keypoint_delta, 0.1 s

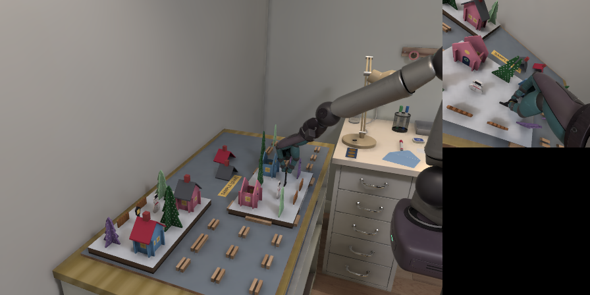R 216 540 1082, -1 100 1, -89 -2 45, 0, tips 16 33 125, 16 52 126, 6 45 63, -10 43 56, -22 42 51. Base. Camera 631, 0 39 92, 100 0 0

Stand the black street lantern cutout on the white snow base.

R501478502530500484469499518t500477499i498530499m500500506r500499504l500497504
